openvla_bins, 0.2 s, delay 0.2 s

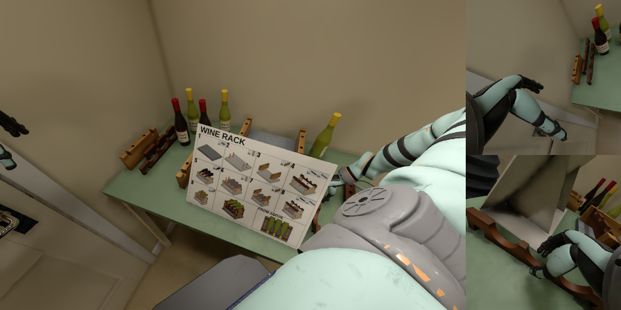R 316 163 639, -12 85 52, -94 -26 22, 28, tips 13 19 105, 20 60 106, 6 60 105. L -399 -16 313, -2 67 74, 52 64 -57, 81, tips 13 10 103, 18 -89 104, 3 -90 105. Base. Head -32 46. Camera 608, 2 -67 -74

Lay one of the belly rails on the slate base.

128 130 129 128 128 128 89 128 128 128 128 128 128 128 128 128 128 128 128 128 128 128 255 128 128 128 128 128 128 128 128 128 128 128 128 128 128
